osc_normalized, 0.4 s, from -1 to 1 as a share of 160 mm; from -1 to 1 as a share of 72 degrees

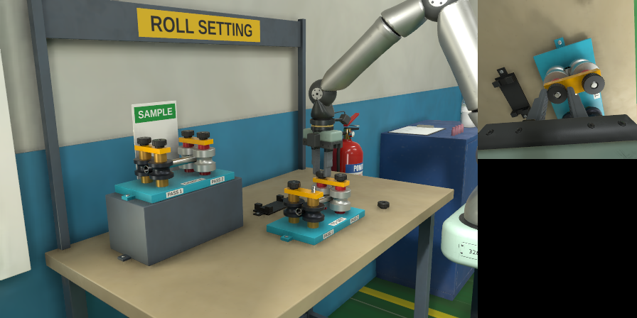R 98 -440 983, 0 0 -100, 21 98 0, 32. Base. Camera 1135 193 1272, -72 -66 -20, -67 74 -3

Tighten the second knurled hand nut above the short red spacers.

[0.000, -0.002, -0.003, 0.000, 0.000, 0.004, 0.24, 0.000, 0.000, 0.000]
